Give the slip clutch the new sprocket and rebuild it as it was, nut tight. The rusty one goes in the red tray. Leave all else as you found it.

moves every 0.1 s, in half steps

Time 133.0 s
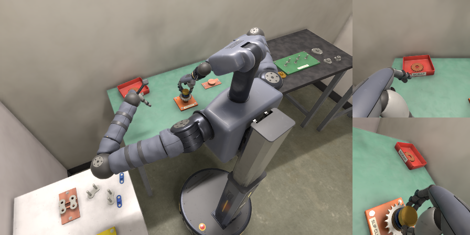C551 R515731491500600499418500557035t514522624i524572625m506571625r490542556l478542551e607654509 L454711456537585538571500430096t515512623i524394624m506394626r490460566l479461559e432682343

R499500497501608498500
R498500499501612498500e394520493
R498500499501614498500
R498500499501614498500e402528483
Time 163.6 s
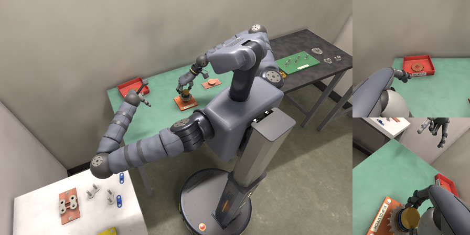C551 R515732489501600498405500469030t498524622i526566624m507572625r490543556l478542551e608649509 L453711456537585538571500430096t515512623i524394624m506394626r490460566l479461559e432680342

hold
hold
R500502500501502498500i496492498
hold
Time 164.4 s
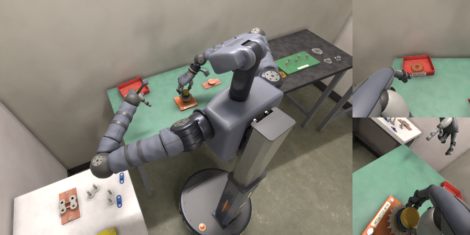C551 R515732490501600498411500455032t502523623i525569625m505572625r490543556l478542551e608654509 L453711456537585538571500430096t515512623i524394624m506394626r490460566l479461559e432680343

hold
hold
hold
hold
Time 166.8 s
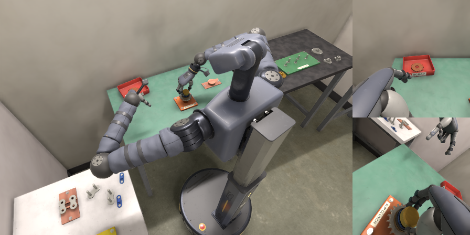C551 R515732490501600498411500455033t506523623i524570625m505572625r490543556l478542551e608654509 L453711456537585538571500430096t515512623i524394624m506394626r490460566l479461559e432680343

hold
hold
hold
R500500496500502500500t514517497i498493498m500492498
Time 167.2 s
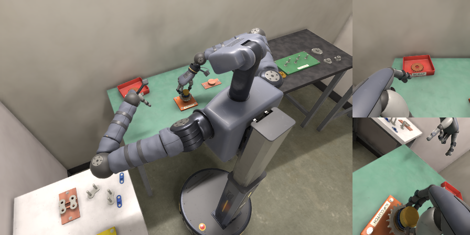C551 R515732490501600498411500454033t507522623i524570625m504571625r490543556l478542551e608655509 L453711456537585538571500430096t515512623i524394624m506394626r490460566l479461559e432680342

R500502496501500498500t502503500i500499500m500499500
R500502496501496498500t500499500i500501500m500501500
R500502496500494500500t501498500i500503500m500503500
R501502498500492500500t502497500i500504500m500504500
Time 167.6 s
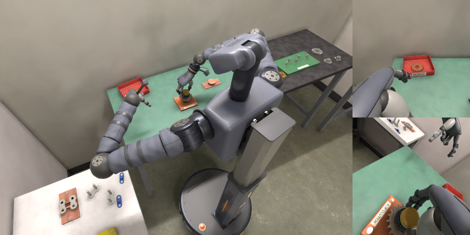C551 R515732490502600499413501451038t505519623i524572625m504573625r490543556l478542551e608656509 L453711456537585538571500430096t515512623i524394624m506394626r490460566l479461559e432680343

R501498498500492500500t504494500i500507500m500507500r500499501l500499501
R501476498t507485500i500514500m501514500r500499502
R500452500500502500500t507480500i499521500m501521500r500498506l501498505
R501426503495522502500t505477500i499525500m501525500r500499504l501499504e526456493
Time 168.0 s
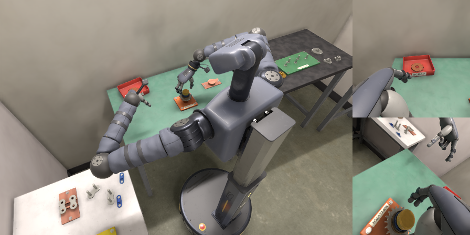C551 R515727490502600499414501449065t511507624i524586625m505587625r490542558l478540553e609654509 L453711456537585538571500430096t515512623i524394624m506394626r490460566l479461559e432680342

R506410505488542505500t503481499m501519500r500499507l501498504e546446487
R520410514483558507500l500500504e570450481
R535422524480568508500t501495499i500504499r500499504l500500504e580452473
R543446530478574509500t501499500r500500502
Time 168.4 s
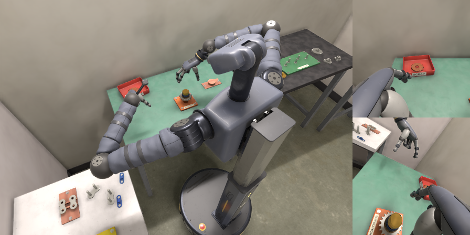C551 R520707493492599487401491494096t514488623i524604625m506606625r490540565l478539559e622643505 L453711456537585538571500430096t515512623i524394624m506394626r490460566l479461559e432680342

R545470531478574509500e586494471
R549488536478574509500e585528473
R556494541478574509500e582536469
R561498543478576509500
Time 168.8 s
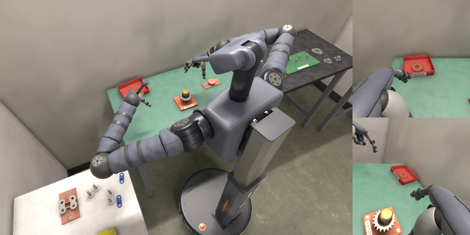C551 R531704501475595480413488549096t515488623i524605625m506606625r490541566l478539559e641646499 L453711456537585538571500430096t515512623i524394624m506394626r490460566l479461559e432680342

R562500542479576507500
R562502542480574508500
R560502541480574508500
R555502538480574508500
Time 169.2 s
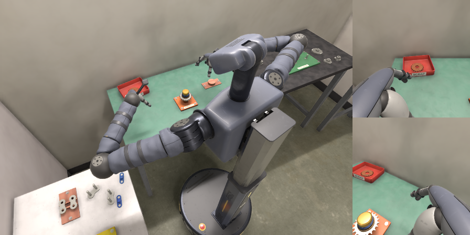C551 R542704509460590483447493585096t515488623i524605625m506606625r490541566l478539559e654654491 L453711456537585538571500430096t515512623i524394624m506394626r490460566l479461559e432680342

R548504533480568508500
R535506524486548506500
R523510516490528502500
R512508508496514500500
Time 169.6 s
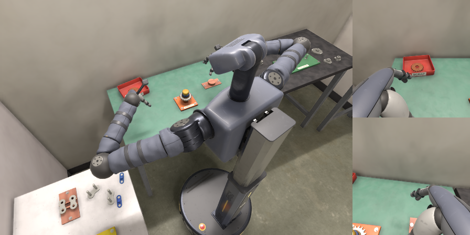C551 R550706515451587490483502599096t515488623i524605625m506606625r490541566l478539559e658657488 L453711456537585538571500430096t515512623i524394624m506394626r490460566l479461559e432680342

hold
hold
hold
hold
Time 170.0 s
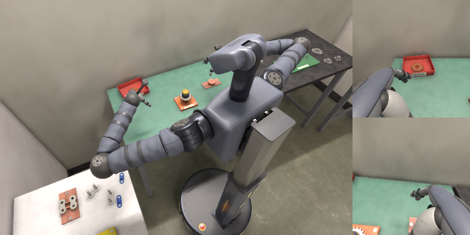C551 R550706515451587490484502599096t515488623i524605625m506606625r490541566l478539559e658657488 L453711456537585538571500430096t515512623i524394624m506394626r490460566l479461559e432680343

hold
hold
hold
hold
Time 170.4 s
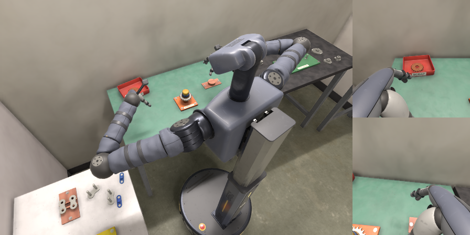C551 R550706515451587490484502599096t515488623i524605625m506606625r490541566l478539559e658657488 L453711456537585538571500430096t515512623i524394624m506394626r490460566l479461559e432680343

hold
hold
hold
hold
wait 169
done
